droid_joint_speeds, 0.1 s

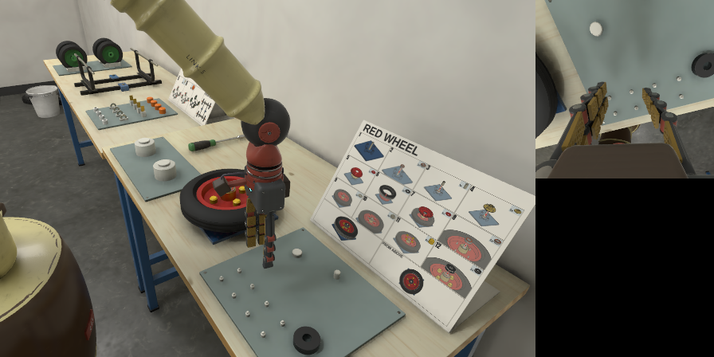R joints 1 14 28 97 1 41 -11, 573 -9 95, 0 1 -100, 15 -99 -1, 58. Torso joints 236. Base. Camera 461 -579 612, 18 84 -52, 98 -19 3

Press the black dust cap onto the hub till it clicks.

[0.37, 0.23, -0.04, -0.25, 0.00, 0.06, -0.37, 0.56, 0.000, 0.000, 0.000, 0.00]
